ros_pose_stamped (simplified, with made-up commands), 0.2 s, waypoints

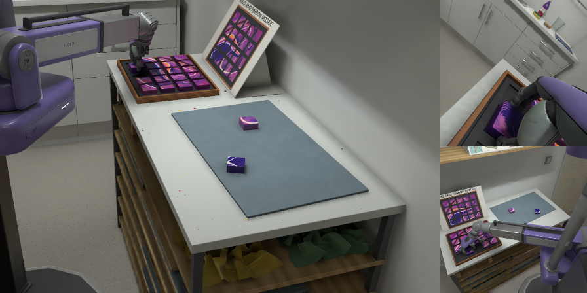R 89 734 42, 0 0 -100, -59 81 0, 44, tips 15 15 122, 23 75 123, 6 75 123, -8 28 65, -17 31 56. Base. Camera 893 -1068 827, -21 84 -50, 96 27 5
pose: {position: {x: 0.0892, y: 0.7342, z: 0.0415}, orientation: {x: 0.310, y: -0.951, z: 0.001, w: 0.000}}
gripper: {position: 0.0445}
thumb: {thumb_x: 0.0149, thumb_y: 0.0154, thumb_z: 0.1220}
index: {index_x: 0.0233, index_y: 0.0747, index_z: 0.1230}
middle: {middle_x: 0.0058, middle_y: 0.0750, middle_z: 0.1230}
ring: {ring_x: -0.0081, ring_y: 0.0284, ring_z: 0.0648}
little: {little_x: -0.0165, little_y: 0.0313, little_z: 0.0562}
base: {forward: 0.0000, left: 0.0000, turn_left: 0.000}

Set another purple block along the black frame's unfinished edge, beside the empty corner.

pose: {position: {x: 0.0895, y: 0.7341, z: 0.0382}, orientation: {x: 0.311, y: -0.951, z: 0.001, w: 0.000}}
gripper: {position: 0.0296}
thumb: {thumb_x: 0.0170, thumb_y: 0.0394, thumb_z: 0.1159}
index: {index_x: 0.0229, index_y: 0.0612, index_z: 0.1210}
middle: {middle_x: 0.0055, middle_y: 0.0625, middle_z: 0.1197}
ring: {ring_x: -0.0083, ring_y: 0.0285, ring_z: 0.0632}
little: {little_x: -0.0159, little_y: 0.0313, little_z: 0.0569}
